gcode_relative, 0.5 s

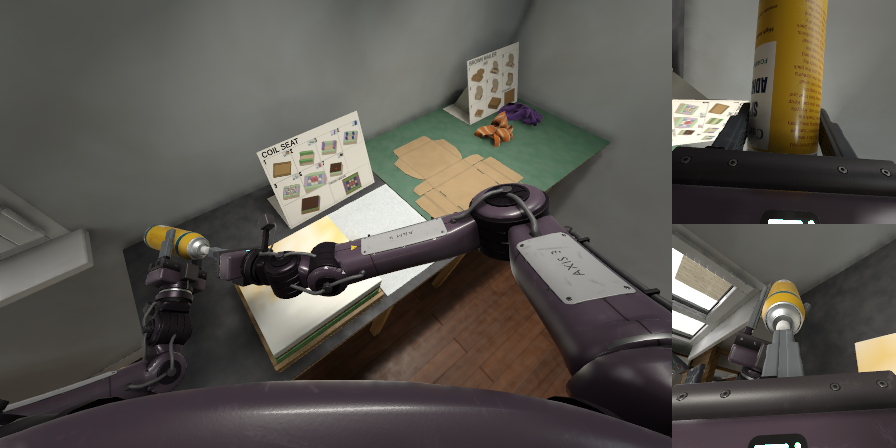R 416 266 316, 41 85 -34, 53 -52 -67, 0. L 475 371 275, 99 15 8, -13 43 89, 65. Base. Head 0 54. Camera 129 4 816, 59 0 -81, 0 -100 0

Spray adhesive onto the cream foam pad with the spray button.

T1 G91 G1 X-55.2 Y-30.9 Z-4.1 A0.0 B0.0 C0.0 S0.2
T2 G91 G1 X-63.8 Y-46.7 Z3.2 A0.0 B0.0 C0.0 S54.6
